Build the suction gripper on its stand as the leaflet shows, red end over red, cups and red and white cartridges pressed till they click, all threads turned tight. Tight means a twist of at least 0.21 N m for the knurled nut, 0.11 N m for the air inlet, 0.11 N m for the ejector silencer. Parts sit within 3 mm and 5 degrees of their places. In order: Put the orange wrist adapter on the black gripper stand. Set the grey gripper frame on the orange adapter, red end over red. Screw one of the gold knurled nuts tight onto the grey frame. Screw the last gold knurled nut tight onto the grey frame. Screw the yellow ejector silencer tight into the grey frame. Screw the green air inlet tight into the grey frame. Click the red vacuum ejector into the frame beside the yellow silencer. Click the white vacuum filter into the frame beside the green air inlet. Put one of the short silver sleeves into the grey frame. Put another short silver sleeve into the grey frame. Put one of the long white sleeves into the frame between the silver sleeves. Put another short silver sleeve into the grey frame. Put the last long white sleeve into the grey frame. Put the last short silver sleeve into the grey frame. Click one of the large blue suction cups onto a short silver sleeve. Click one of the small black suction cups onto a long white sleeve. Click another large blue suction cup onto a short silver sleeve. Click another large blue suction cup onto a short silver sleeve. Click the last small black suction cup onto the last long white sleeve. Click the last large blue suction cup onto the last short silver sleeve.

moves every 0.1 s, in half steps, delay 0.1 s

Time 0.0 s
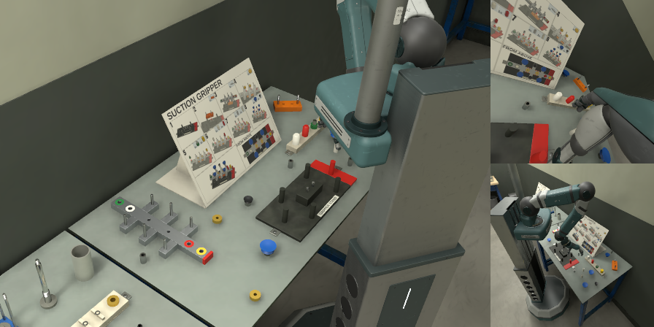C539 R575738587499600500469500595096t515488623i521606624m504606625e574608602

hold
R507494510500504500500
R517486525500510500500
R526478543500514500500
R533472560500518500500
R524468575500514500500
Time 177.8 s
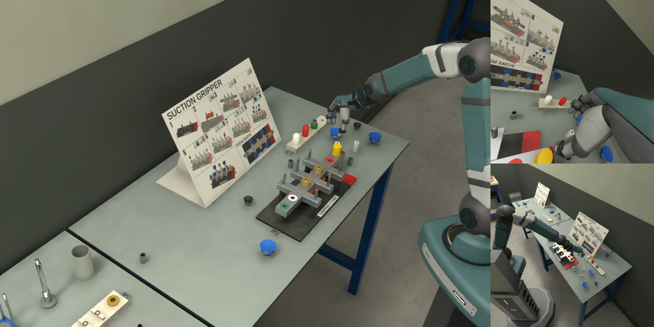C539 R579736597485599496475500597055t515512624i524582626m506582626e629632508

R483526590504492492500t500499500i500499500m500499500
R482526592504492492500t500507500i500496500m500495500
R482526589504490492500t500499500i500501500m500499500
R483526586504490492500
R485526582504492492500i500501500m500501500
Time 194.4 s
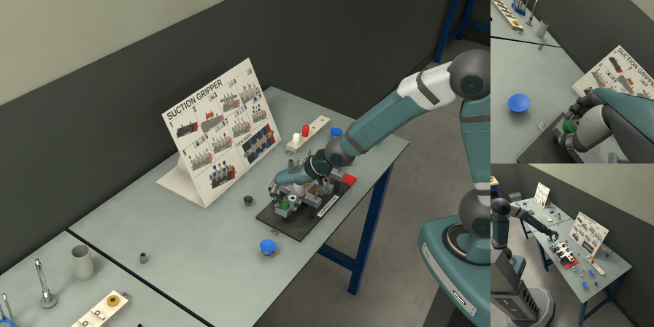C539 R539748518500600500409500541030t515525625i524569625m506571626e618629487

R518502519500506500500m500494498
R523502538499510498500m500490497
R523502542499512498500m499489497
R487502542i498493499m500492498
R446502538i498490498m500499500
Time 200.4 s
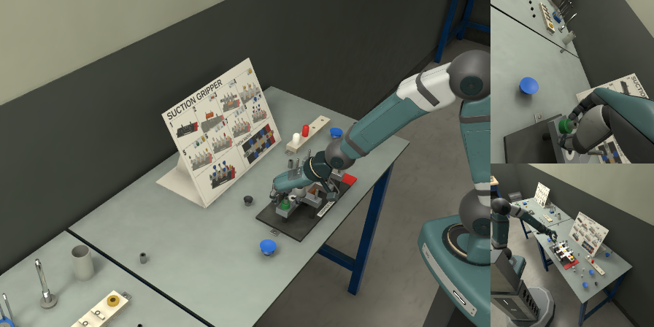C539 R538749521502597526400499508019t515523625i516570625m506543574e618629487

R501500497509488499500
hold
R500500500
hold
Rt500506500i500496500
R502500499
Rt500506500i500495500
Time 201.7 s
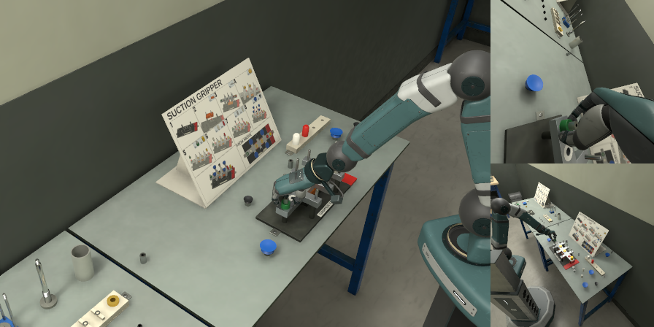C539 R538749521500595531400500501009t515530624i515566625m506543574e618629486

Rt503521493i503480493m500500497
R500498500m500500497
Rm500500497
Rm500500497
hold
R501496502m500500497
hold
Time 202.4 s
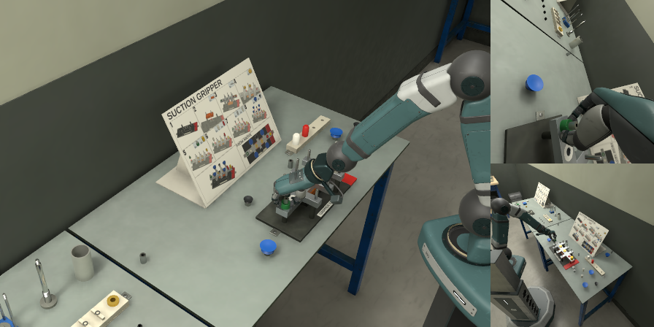C539 R538749521500595531400500501008t515531624i515564625m507544568e618629486

Rm500500497
hold
hold
R501498502492512503500m500501498
R502498503483524507500
R501496504480528506500
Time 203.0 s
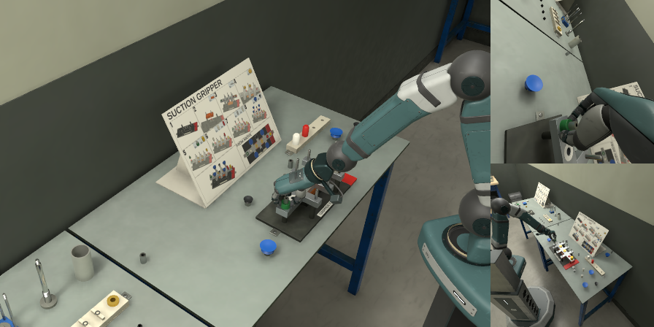C539 R538749521501596529400499504008t515531624i516565625m507544564e618629486

R501496504480528506500
R503496505479528509500
R503496505479530509500
R503498505481528508500t508520493
R503498505481528508500
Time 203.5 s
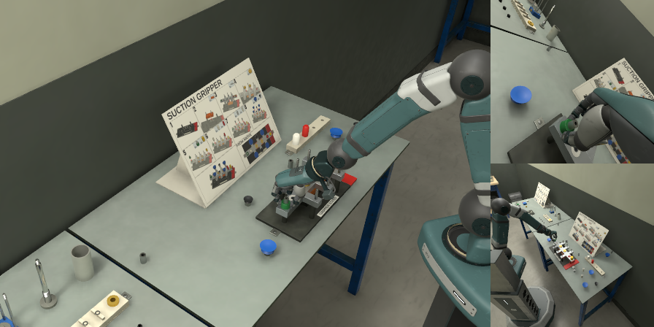C539 R538749521499600510405496531008t510531624i516565625m507545563e618629487

R503498505481530508500
R503498505481530508500
R503498505481528508500t511520493
R503498505481528508500
R503498505483524507500
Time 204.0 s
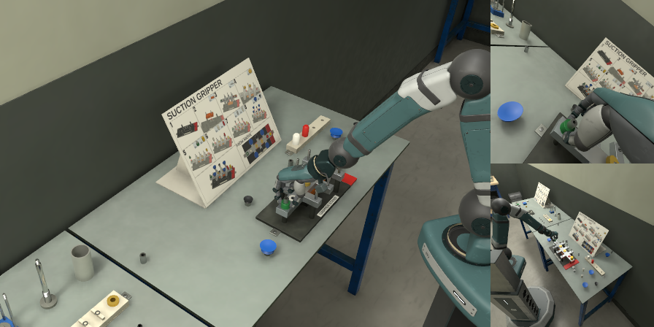C539 R538749521491599493417497556008t510532623i516564625m507545563e619629488

R503498505488518503500t512520493
R503498505492512503500
hold
Rt513520493
hold
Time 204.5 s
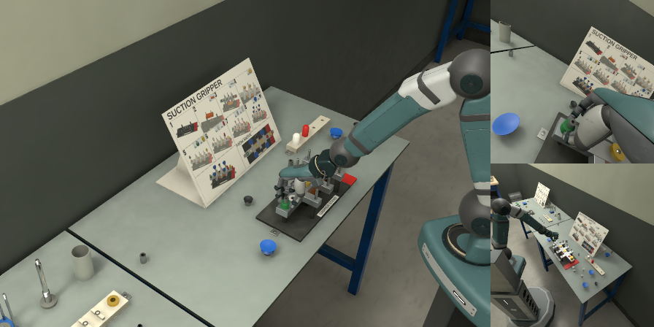C539 R538749521486598485426500567008t510532623i516564625m507545563e619629488

Rt510516495i501485495
Rt503505499i500495499
Rt499499500i500501500
Rt499497500i500503500
R503500501500500500500t499496500i500504500
hold
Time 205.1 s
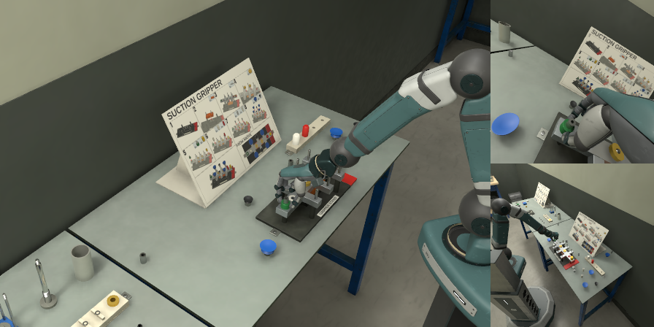C539 R539748521486598485426500567011t511530624i516566625m507545563e619629488

Rt500498500
Rt502496500m500499503
R500500500502498499500t503497500m500499507
R500500500508490497500t504497500m500498507
R499500498513482494500i499501500m500499507
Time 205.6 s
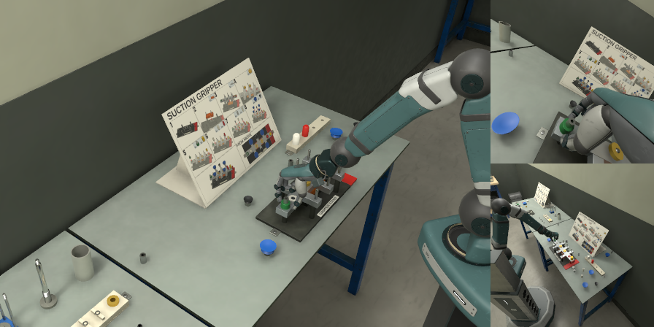C539 R539748521486598485425500567017t512525624i516569625m507544565e619629488

R498498497517476493500m500500505
R498498497519472492500m500501504
R498500497519472492500
R498500497519472492500
R498500497519472492500
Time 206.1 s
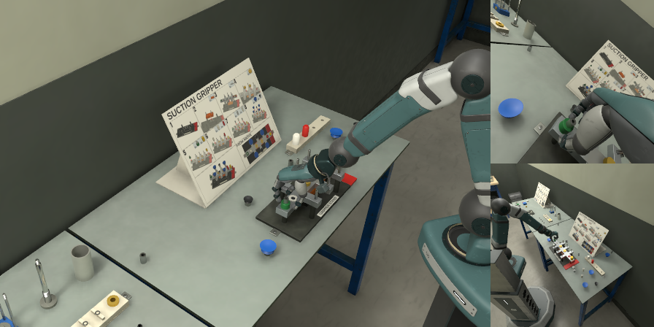C539 R539748521495600498412496548018t514524624i515570625m507543574e619629488

R498500497519472492500
R499500496519472492500
R499500496520472494500
R499500496520474494500
R499500496519474492500
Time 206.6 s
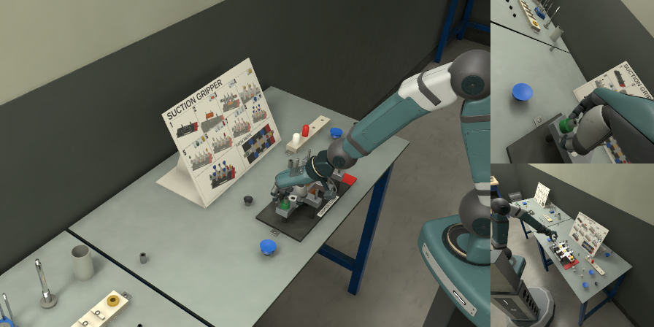C539 R539748521500599517403496522018t514524624i515570625m507543574e618629487

R499500496517474493500
R499500496516478494500
R499500498509488496500
hold
R500500500500500500500
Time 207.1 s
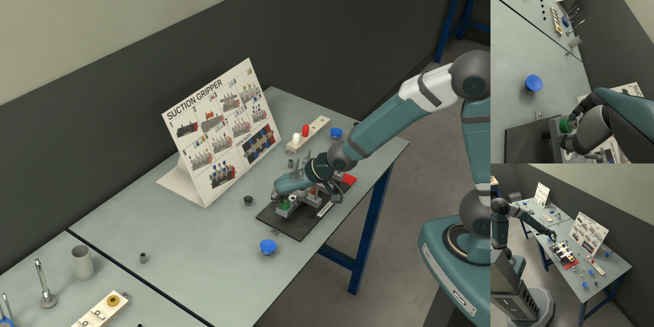C539 R539748521500595531400500501018t514524624i515570625m507543574e618629486

hold
hold
hold
R500502500
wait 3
R499500498t501504500i500496500
hold
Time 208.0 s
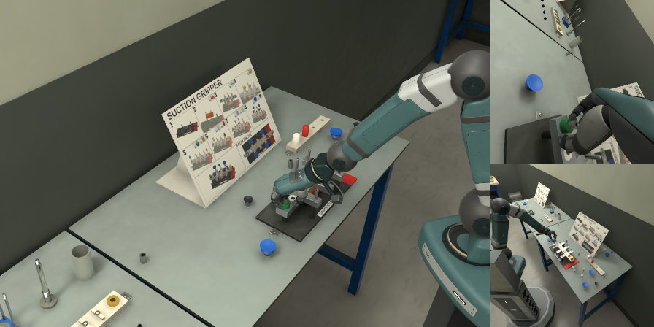C539 R539749521500595531400500501018t514524624i515570625m507543574e618629486

Ri500496500
Rt500503501i500496500
Ri500496500
Rt500503500i500501500
Rt500505500i500501500
Rt500505500
Rt501507498i501491498m500500499
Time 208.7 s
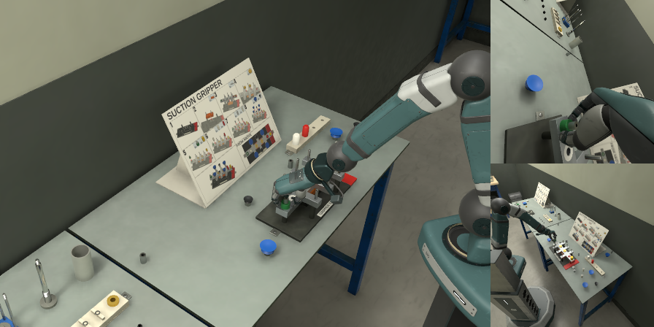C539 R538749521500595531400500501010t515530625i515567626m507544574e618629486

Rt501514495i502482495m500500497
Rt502521492i503476492
Ri504478492m500500497
Rt502521492m500500497
Rm500500497
Rm500500497
hold
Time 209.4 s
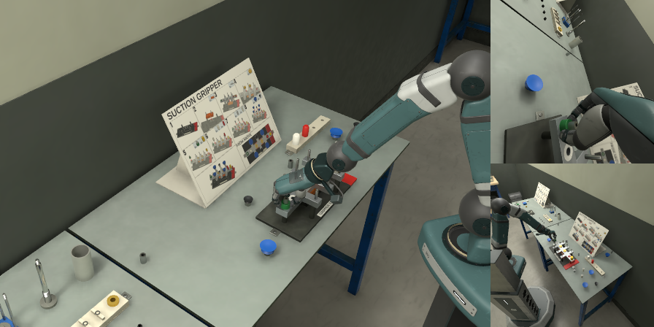C539 R538749521500595531400500501008t516531624i516564625m507544569e618629486

Rm500500497
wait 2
R500500500492510503500m500500497
R501500502483522507500
R499500503480528506500
R499498503480528506500t503521493m500501499
